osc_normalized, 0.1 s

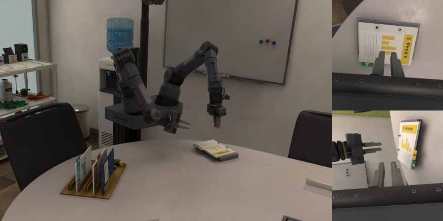R 471 -177 205, 30 89 -34, 0 -36 -93, 13. L 529 31 171, 5 17 -98, 95 -30 0, 12. Base. Camera 1500 -1588 836, -61 73 -30, 76 65 5

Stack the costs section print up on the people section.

[-0.021, -0.102, 0.099, -0.045, 0.004, -0.017, 0.77, 0.000, 0.000, 0.000, 0.000, 0.000, 0.000, 0.78, 0.000, 0.000, 0.000]
